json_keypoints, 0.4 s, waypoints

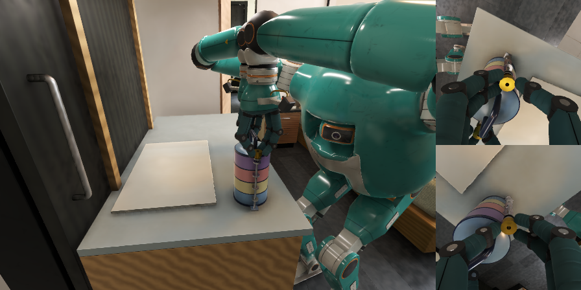R 390 -61 866, 1 0 -100, -85 -52 -1, 15, tips 0 -17 146, 12 16 147, -12 14 147. L 432 44 868, 0 1 -100, 100 4 0, 15, tips 0 17 146, 12 -14 146, -12 -16 147. Base. Camera 694 406 1077, -37 -83 -41, -91 42 -2
{"right": {"points": [388.8, -61.0, 985.6, 404.6, -51.5, 865.7, 374.7, -69.8, 865.4], "thumb": [0.0, -17.4, 145.9], "index": [11.5, 15.7, 146.9], "middle": [-11.5, 13.9, 146.8]}, "left": {"points": [432.3, 43.5, 987.9, 449.7, 44.7, 867.9, 414.7, 43.5, 867.9], "thumb": [0.0, 17.0, 145.6], "index": [11.5, -14.0, 146.0], "middle": [-11.5, -16.2, 147.1]}, "base": [0.0, 0.0, 0.000]}

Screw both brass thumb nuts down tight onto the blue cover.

{"right": {"points": [388.6, -60.8, 985.2, 398.1, -55.4, 865.2, 380.9, -65.6, 865.1], "thumb": [0.0, -1.3, 138.7], "index": [11.5, 4.5, 141.8], "middle": [-11.5, 3.1, 142.1]}, "left": {"points": [432.3, 43.9, 987.0, 442.1, 44.7, 866.9, 422.1, 44.2, 867.0], "thumb": [0.0, 2.1, 138.9], "index": [11.5, -5.0, 142.4], "middle": [-11.5, -4.0, 141.9]}, "base": [-0.1, -0.1, 0.000]}
